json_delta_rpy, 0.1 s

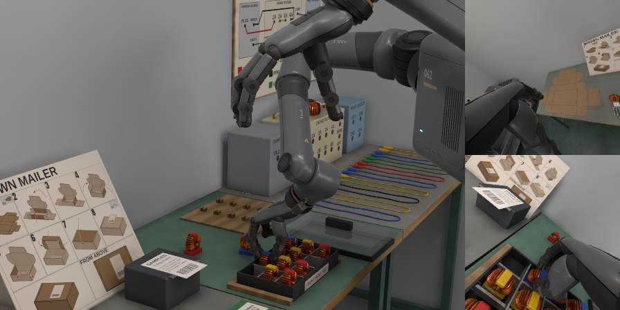R 396 -245 54, 4 -3 -100, 79 -62 5, 20, tips 17 27 123, 25 63 125, 6 64 125, -14 43 56. L 493 352 503, 0 0 -100, -100 0 0, 96, tips 17 13 122, 29 -106 123, 6 -107 125, -18 -107 121. Base. Camera 690 1203 687, -14 -95 -27, -99 14 1

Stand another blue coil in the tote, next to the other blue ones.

{"right": {"position": {"x": 0.4, "y": -0.3, "z": 2.9}, "grip": 0.28, "thumb": {"thumb_x": 0.0, "thumb_y": -3.6, "thumb_z": -0.1}, "index": {"index_x": 1.0, "index_y": 3.3, "index_z": 0.0}, "middle": {"middle_x": 0.0, "middle_y": 5.1, "middle_z": 0.1}, "ring": {"ring_x": -0.1, "ring_y": -1.0, "ring_z": 2.1}}}
